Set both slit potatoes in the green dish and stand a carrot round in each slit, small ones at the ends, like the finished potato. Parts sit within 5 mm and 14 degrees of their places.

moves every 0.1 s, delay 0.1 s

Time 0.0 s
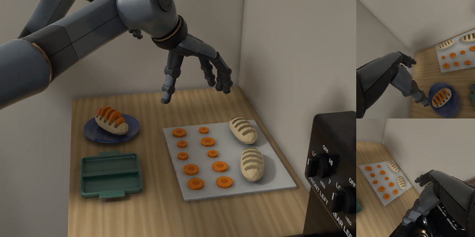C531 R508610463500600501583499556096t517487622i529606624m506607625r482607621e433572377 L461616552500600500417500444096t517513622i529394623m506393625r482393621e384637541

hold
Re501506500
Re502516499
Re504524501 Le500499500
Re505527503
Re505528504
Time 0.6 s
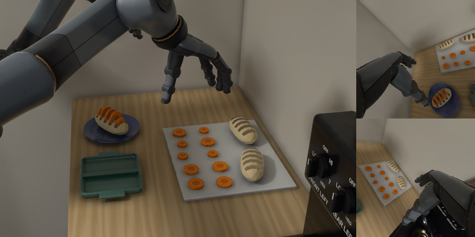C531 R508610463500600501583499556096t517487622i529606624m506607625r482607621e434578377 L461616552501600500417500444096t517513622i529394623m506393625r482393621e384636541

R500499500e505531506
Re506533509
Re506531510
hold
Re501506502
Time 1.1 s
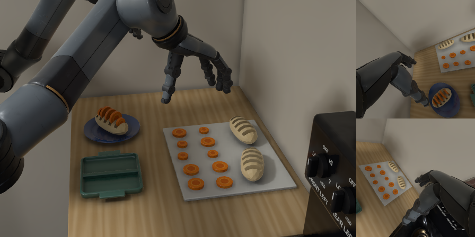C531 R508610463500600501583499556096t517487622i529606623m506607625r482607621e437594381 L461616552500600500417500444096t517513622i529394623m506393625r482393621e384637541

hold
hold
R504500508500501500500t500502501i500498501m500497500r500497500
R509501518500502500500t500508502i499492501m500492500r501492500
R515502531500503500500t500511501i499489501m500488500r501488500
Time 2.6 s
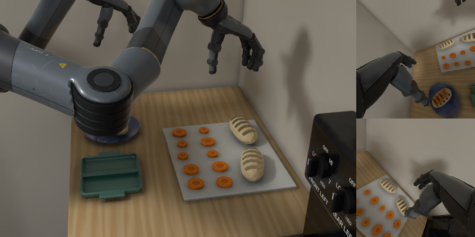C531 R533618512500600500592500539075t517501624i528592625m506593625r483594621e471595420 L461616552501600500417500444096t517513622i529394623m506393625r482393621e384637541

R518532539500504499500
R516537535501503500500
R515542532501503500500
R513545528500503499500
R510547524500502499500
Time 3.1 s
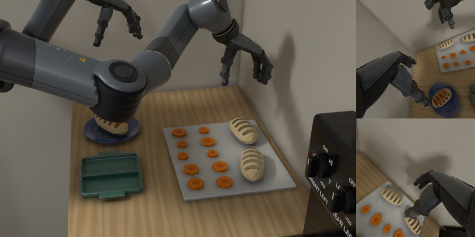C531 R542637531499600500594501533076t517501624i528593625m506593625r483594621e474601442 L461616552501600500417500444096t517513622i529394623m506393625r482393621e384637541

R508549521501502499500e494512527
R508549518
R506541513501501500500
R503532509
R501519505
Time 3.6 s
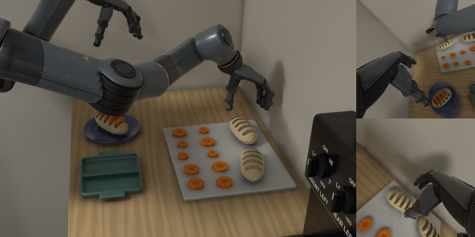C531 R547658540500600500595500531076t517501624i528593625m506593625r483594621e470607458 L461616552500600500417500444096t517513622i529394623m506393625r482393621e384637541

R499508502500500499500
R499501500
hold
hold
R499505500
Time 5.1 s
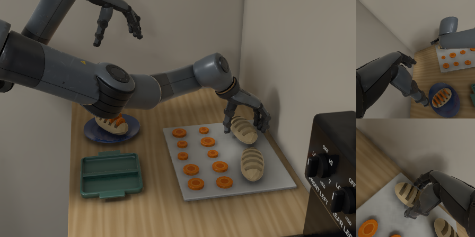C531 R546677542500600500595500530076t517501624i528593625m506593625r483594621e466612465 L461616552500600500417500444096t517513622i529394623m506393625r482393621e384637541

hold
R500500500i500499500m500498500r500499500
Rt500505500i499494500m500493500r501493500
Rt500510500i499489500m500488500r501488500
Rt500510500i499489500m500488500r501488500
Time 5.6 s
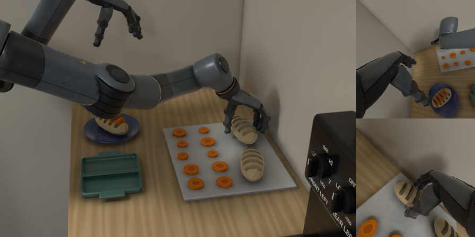C531 R547677541500600500595500530073t517502624i528591625m506590625r483591621e466613465 L461616552500600500417500444096t517513622i529394623m506393625r482393621e384637541

Rt500509500i499489500m500489500r501489500
Rt500509500i500496500m500501500r500495500
Rt500499500i500500499m500500499r500496500
Rt500506499i500497499m500498499
Rt501511499i499493499m500494499
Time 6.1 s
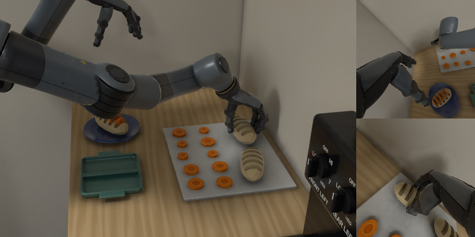C531 R546677541500600500595500530055t517510624i527581625m506581624r485577621e466612465 L461616552500600500417500444096t517513622i529394623m506393625r482393621e384637541

Rt501515499i499492500r500498499
Rt501516498i499490499m500493499
hold
Rm500493499
Rr500499500
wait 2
R495496497500497500500
R489491493500494500500
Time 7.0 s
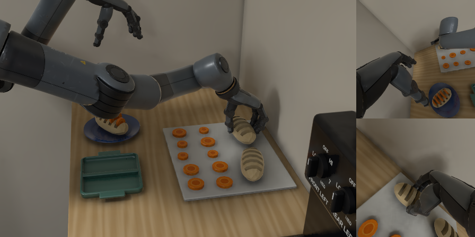C531 R546677541500600500595500530052t517511624i526579624m506579624r485576621e466613465 L461616552500600500417500444096t517513622i529394623m506393625r482393621e384637541

R482486487500490500500e507502460
R474483482500486500500e506500451
R469485480500484501500e503498450
R467488480500483501500e500496453
R468491480500482501500
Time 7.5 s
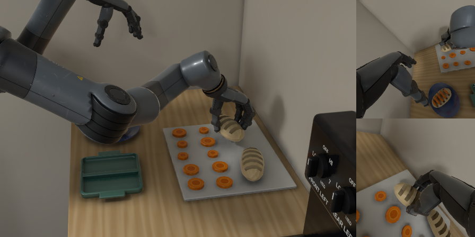C531 R534670533500600500586500551052t517511624i526579624m506579624r485576621e468613444 L461616552500600500417500444096t517513622i529394623m506393625r482393621e384637541

R469493480500482501500
R469495481500482501500
R469496481500482500500
R470496481500482500500
R470498481500482501500
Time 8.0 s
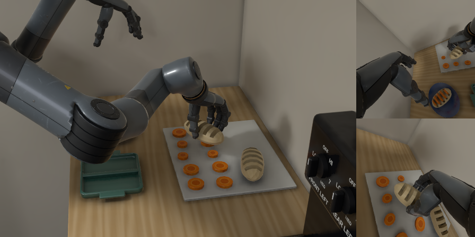C531 R519668523501600500567499575052t517511624i526579624m506579624r485576621e466610422 L461616552500600500417500444096t517513622i529394623m506393625r482393621e384637541

R470499481500482501500
R470499481500482501500
R470500481500482501500e496477478
R470500481500482501500e496476480
R470500481500482500500e496476482
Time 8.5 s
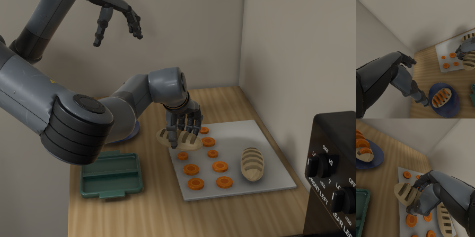C531 R501668512500600500535500594052t517511624i526579624m506579624r485576621e463600407 L461616552500600500417500444096t517513622i529394623m506393625r482393621e384637541

R469501481500482500500e495477483
R469502480500482501500
R469502480500482501500
R470503481500483500500
R470504481500484500500
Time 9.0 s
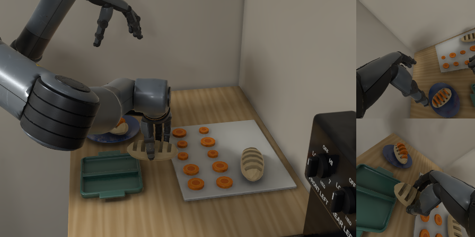C531 R486669502500600500505500600052t517511624i526579624m506579624r485576621e460588398 L461616552500600500417500444096t517513622i529394623m506393625r482393621e384637541

R475505484500486501500
R482504489500490501500
R490502494
hold
R500500500499500500500
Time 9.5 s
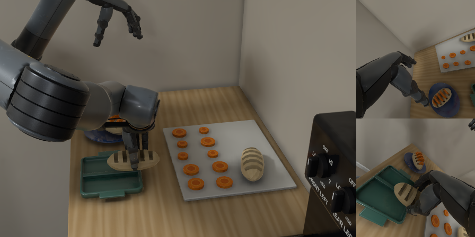C531 R474671494500600501484499599052t517511624i526579624m506579624r485576621e457582395 L461616552500600500417500444096t517513622i529394623m506393625r482393621e384637541

hold
hold
hold
Le500500508
Le499499516
Le499499515
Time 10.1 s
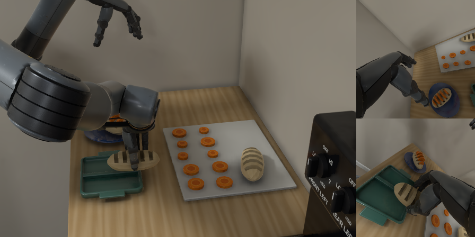C531 R474671494500600500484500599052t517511624i526579624m506579624r485576621e458582395 L461616552500600500417500444096t517513622i529394623m506393625r482393621e384637543

hold
hold
hold
hold
B491500500
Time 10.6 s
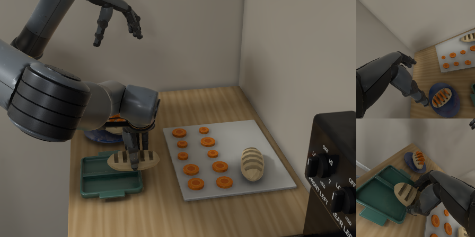C531 R474671494500600500484500599052t517511624i526579624m506579624r485576621e458582395 L461616552501600500417500444096t517513622i529394623m506393625r482393621e384636547

B477500500
B465500501
B462500501
B470500500
B486500500
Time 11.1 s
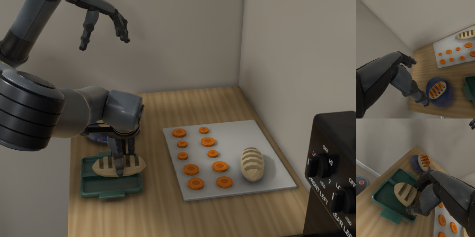C531 R466671489500600499484501599052t517511624i526579624m506579624r485576621e447582388 L453617546500600500417500444096t517513622i529394623m506393625r482393621e373636539

hold
hold
hold
hold
hold
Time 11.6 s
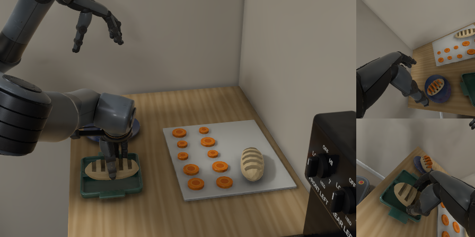C531 R462672487500600499484501599052t517511624i526579624m506579624r485576621e444582386 L449617544500600500417500444096t517513622i529394623m506393625r482393621e370636538

hold
hold
hold
hold
R500503501
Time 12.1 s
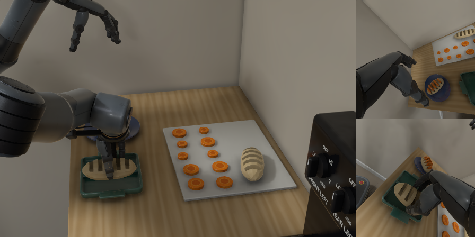C531 R461671486500600500484500599052t517511624i526579624m506579624r485576621e444582386 L448616543500600500417500444096t517513622i529394623m506393625r482393621e370636537

R499506501
R499510501
R500512501500499500500
R501511501
R500508500
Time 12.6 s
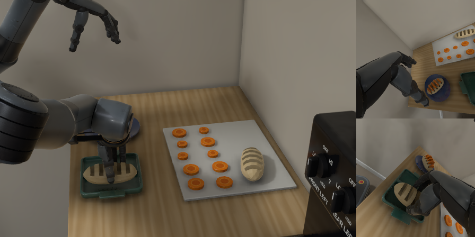C531 R461675486500600500484500599052t517511624i526579624m506579624r485576621e445586387 L447616543501600500417501444096t517513622i529394623m506393625r482393621e370636537

R499505499
R499504499
hold
hold
hold
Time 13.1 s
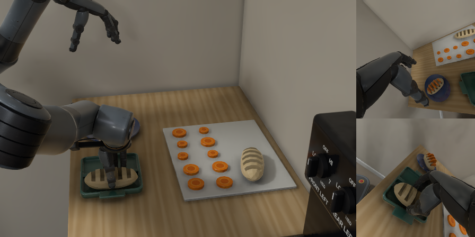C531 R461678486500600500483500599052t517511624i526579624m506579624r485576621e445588388 L447616543501600500417500444096t517513622i529394623m506393625r482393621e370636537

Rt500508500i500496500m500497500
R500501500t500501500i500500501m500500501r500501500
Rt500499500i500501500m500501500
Rt500499500i500501500m500502500r500502500
Rt500498500i500502499m500502499r500503500
Rt500498500i500503500m500503500r500503500
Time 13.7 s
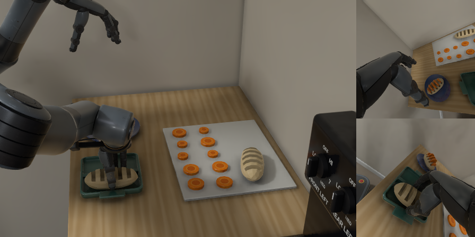C531 R461679486500600500483500599056t517509624i527581625m506581625r485577621e445588388 L448616543501600500417500444096t517513622i529394623m506393625r482393621e370636537

Rt500497500i500503500r500503500
Rt500499500i500503500m500503500r500505500
R500497501t500501500r500505500
R500494501
R501489500
R501484500500501500500t500501500
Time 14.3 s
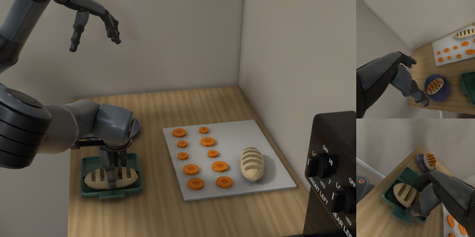C531 R461677486500600500483500599061t517507624i527585625m506585625r484584621e445588387 L448616543500600500417500444096t517513622i529394623m506393625r482393621e370636537

R508481501500505500500
R519480503500510500500
R528484504500515500500
R531492505500517500500
R531498505500518500500t500495500i501506500m500506500r499506500
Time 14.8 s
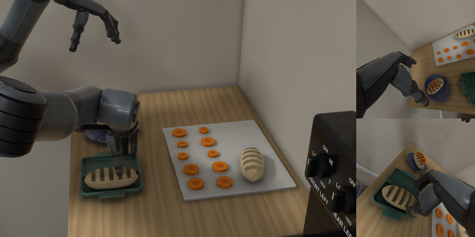C531 R467669487500600500494500600061t517508624i527585625m506585625r484585621e445583387 L447616543501600500417500444096t517513622i529394623m506393625r482393621e370636537

R530499505500518500500t500493500i501508500m500508500r499509500
R529498504500518499500
R528498504500518499500r500503500
R528499505500518500500
R529498505500518500500t500499500
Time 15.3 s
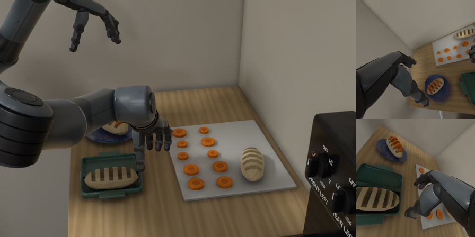C531 R483667490500600499527501596074t517502624i528592625m506592625r483593621e446589389 L448616543500600500417500444096t517513622i529394623m506393625r482393621e370636537

R529498504500518499500
R528498504500518499500
R528498504500518499500
R528498505500518499500
R528497505500518500500
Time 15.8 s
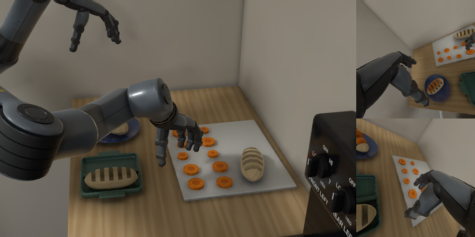C531 R501666492499600499561501579076t517500624i528593625m506593625r483593621e447597394 L448616543501600500417500444096t517513622i529394623m506393625r482393621e370636537

R528498505500518500500
R528498505500518499500
R528498505500518499500
R528498504500518499500e508508521
R529498504500518499500
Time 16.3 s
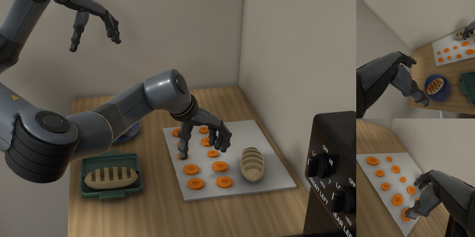C531 R516665495499600500584501554076t517500624i528593625m506593625r483593621e450605404 L448616543501600500417500444096t517513622i529394623m506393625r482393621e370636537

R529498505500518499500
R529498505500518500500
R529498505500517500500
R530498505500517499500
R530499505500518499500
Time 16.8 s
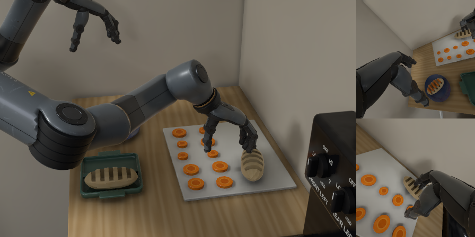C531 R532664498499600500597501522076t517500624i528593625m506593625r483593621e455609418 L448616543501600500417500444096t517513622i529394623m506393625r482393621e370636537

R529499505500518499500
R525499504500515499500
R520499503500510499500
R512499502500506499500
hold
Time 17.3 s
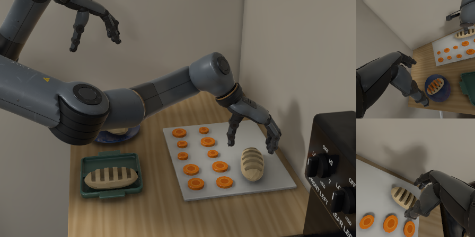C531 R547664500499600501600501494076t517500624i528593625m506593625r483593621e458608436 L448616543501600500417500444096t517513622i529394623m506393625r482393621e370636537

hold
R500500499
hold
hold
R501508500
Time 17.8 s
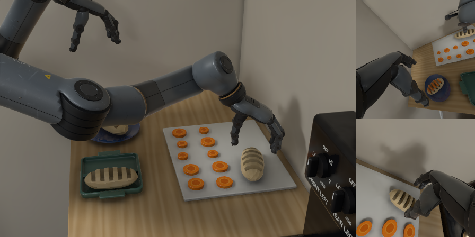C531 R548663500500600501600500492076t517500624i528593625m506593625r483593621e458608438 L448616543501600500417500444096t517513622i529394623m506393625r482393621e370636537

R503516500
R502525500
R501529500
R500525500
R500514500
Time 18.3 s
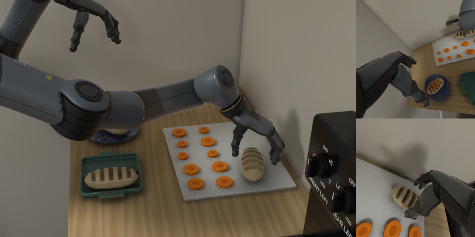C531 R549673500500600501600500492076t517500624i528593625m506593625r483593621e456611442 L448616543501600500417500444096t517513622i529394623m506393625r482393621e370636537

R500506499
hold
hold
hold
Rt500505500i499494500m500494500r501494500
Rt500511500i499488500m500489500r501488500
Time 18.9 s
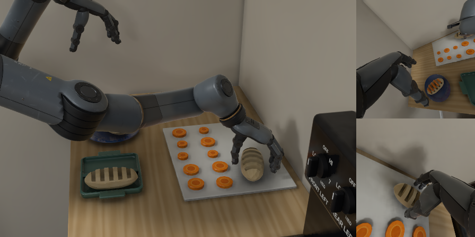C531 R549677500500600501600500492076t517500624i528593625m506593625r483593621e455612444 L448616543501600500417500444096t517513622i529394623m506393625r482393621e370636537

Rt500512500i499487500m500488500r501488500
Rt500511500i499489500m500488500r501489500
Rt500497500i500495500m500495500r500495500
Rt500502500i500499500m500501500r500496500
Rt501510499i500497499m500500499
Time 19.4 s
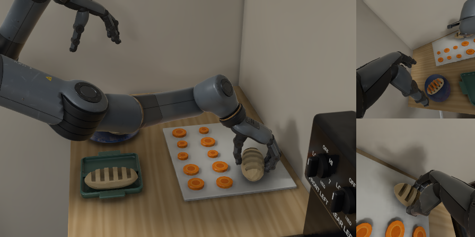C531 R549677500500600501600500492054t517509624i526579625m506579625r485577621e455612444 L448616543500600500417500444096t517513622i529394623m506393625r482393621e370636537

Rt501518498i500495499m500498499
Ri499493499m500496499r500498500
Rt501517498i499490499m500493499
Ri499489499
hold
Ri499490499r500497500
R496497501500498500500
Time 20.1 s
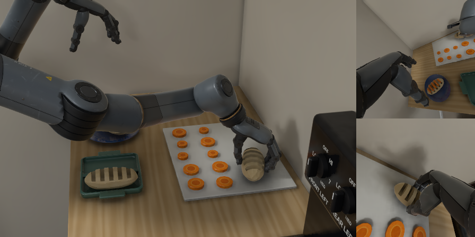C531 R549677500500600501600500492052t517511623i526579624m506580624r485577621e455612444 L448616543500600500417500444096t517513622i529394623m506393625r482393621e370636537

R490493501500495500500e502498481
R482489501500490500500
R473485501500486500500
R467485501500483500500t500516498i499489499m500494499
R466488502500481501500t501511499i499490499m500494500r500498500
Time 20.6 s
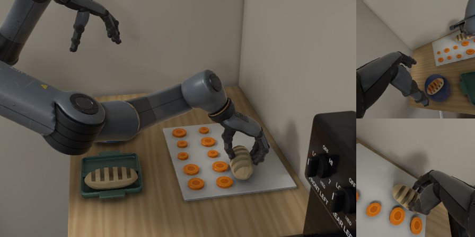C531 R540672501501600501600499509033t517524622i526572624m506574624r485574621e456612432 L448616543500600500417500444096t517513622i529394623m506393625r482393621e370636537

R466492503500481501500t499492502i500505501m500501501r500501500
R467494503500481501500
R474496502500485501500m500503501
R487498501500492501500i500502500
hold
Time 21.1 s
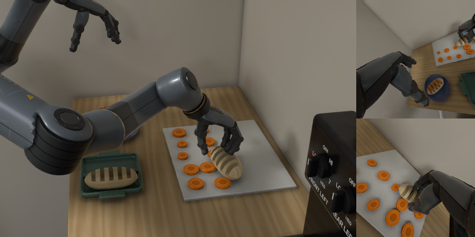C531 R524669502500600500593500538039t517519624i526575625m506575625r485575621e453610415 L448616543500600500417500444096t517513622i529394623m506393625r482393621e370636537

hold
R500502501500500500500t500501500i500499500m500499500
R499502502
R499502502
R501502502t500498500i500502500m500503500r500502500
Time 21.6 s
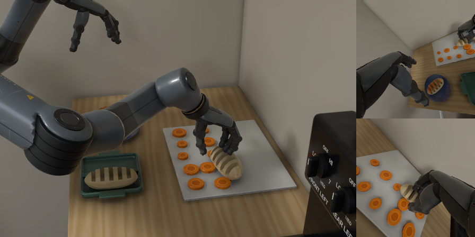C531 R523669502500600500592500540039t517519624i526574625m506574625r485575621e453610415 L448616543500600500417500444096t517513622i529394623m506393625r482393621e370636537

R503502502t500492500i501508500m500510500r499508500
R504503502t500487500i501515500m500517500r499513500
R504503502t500484500i502517500m500521499r499515500
R504502502i501510500m500518498
R504500502m500508499
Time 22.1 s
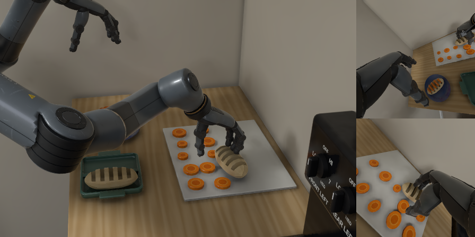C531 R525670503500600500592500540072t516504624i528591625m506594624r484590621e453611417 L448616543501600500417500444096t517513622i529394623m506393625r482393621e370636537

R504499502m500498501
R504499502m500494501
R505498502m500495501
R507495502
R509492500
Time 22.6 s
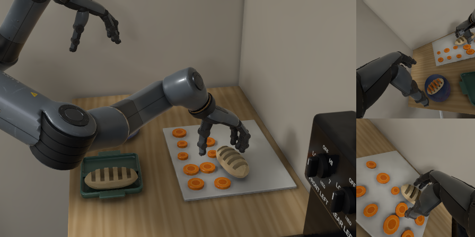C531 R528669504500600500592500540076t516500624i528592625m506594624r483593621e454611419 L448616543501600500417500444096t517513622i529394623m506393625r482393621e370636537

R511492498
R512493497500499500500
R512493497
R512494496500499500500
R509495497
